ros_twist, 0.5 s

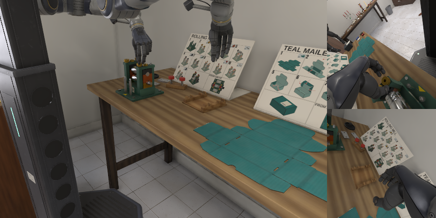R 375 -373 248, 0 0 -100, 94 35 0, 44, tips 15 17 124, 22 76 126, 4 76 126, -13 76 121, -27 78 109. L 378 -7 185, 0 0 -100, 50 86 0, 31, tips 15 -24 125, 24 -70 126, 7 -70 125, -10 -41 62, -21 -39 57. Base. Camera -405 -717 411, 74 54 -41, 59 -81 0

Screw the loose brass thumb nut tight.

right_twist: {linear: {x: -0.001, y: 0.000, z: 0.000}, angular: {x: 0.00, y: 0.00, z: 0.00}}
right_gripper: {position: 0.044}
right_thumb: {thumb_x: 0.000, thumb_y: 0.000, thumb_z: 0.000}
right_index: {index_x: 0.000, index_y: 0.000, index_z: 0.000}
right_middle: {middle_x: 0.000, middle_y: 0.000, middle_z: 0.000}
right_ring: {ring_x: 0.000, ring_y: 0.000, ring_z: 0.000}
right_little: {little_x: 0.000, little_y: 0.000, little_z: 0.000}
left_twist: {linear: {x: -0.001, y: 0.001, z: -0.001}, angular: {x: 0.00, y: 0.01, z: 1.42}}
left_gripper: {position: 0.031}
left_thumb: {thumb_x: 0.000, thumb_y: 0.000, thumb_z: 0.000}
left_index: {index_x: 0.000, index_y: 0.000, index_z: 0.000}
left_middle: {middle_x: 0.000, middle_y: 0.000, middle_z: 0.000}
left_ring: {ring_x: 0.000, ring_y: 0.001, ring_z: 0.005}
left_little: {little_x: -0.001, little_y: 0.000, little_z: 0.005}
cmd_vel: {linear: {x: 0.000, y: 0.000}, angular: {z: 0.000}}
